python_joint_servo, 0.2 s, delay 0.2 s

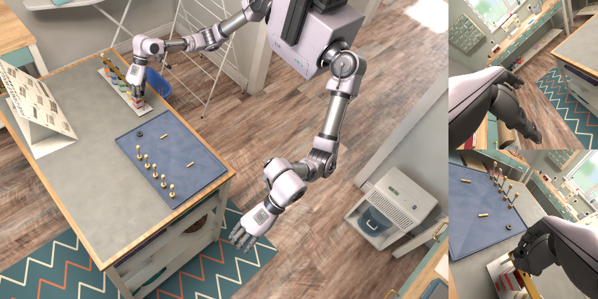R joints 17 33 90 54 -77 -36, 537 -412 137, -1 -1 -100, 81 59 -1, 23, tips 15 27 124, 22 65 125, 5 64 125, -12 43 56, -28 40 51. L joints 32 28 98 28 -92 4, 592 425 292, 0 0 -100, -100 0 0, 96, tips 15 12 123, 26 -105 124, 5 -106 125, -16 -106 122, -40 -102 103. Torso joints 784. Base. Camera 958 645 1292, -40 -42 -82, -80 59 9
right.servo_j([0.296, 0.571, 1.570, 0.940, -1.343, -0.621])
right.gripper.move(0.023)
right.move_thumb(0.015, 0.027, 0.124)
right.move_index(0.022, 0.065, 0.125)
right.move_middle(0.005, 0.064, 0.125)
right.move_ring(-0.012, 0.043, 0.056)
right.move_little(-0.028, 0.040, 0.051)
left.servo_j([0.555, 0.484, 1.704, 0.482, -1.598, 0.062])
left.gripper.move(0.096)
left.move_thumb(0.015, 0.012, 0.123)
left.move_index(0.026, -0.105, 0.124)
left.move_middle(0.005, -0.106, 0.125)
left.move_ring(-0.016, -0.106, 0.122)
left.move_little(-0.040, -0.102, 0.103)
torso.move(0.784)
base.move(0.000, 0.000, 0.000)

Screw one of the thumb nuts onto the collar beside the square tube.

right.servo_j([0.194, 0.368, 1.717, 0.209, -1.281, 0.270])
right.gripper.move(0.008)
right.move_thumb(0.016, 0.042, 0.120)
right.move_index(0.022, 0.059, 0.123)
right.move_middle(0.005, 0.056, 0.122)
right.move_little(-0.027, 0.040, 0.051)
left.servo_j([0.555, 0.483, 1.704, 0.481, -1.598, 0.062])
